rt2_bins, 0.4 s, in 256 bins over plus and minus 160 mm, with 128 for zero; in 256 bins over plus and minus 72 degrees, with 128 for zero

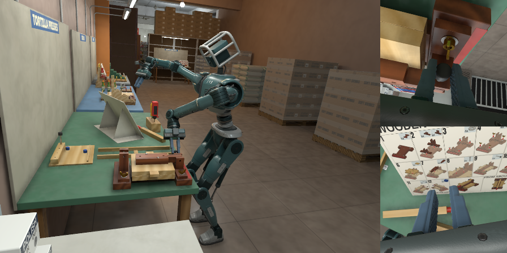R 559 -212 1138, 48 30 -82, 53 -85 0, 18. L 414 423 895, 3 65 -76, -100 4 0, 20. Base. Camera 719 1556 1387, -30 -91 -29, -95 29 8

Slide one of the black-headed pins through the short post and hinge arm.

0 128 128 128 128 128 128 214 128 132 128 128 128 128 230 128 128 128
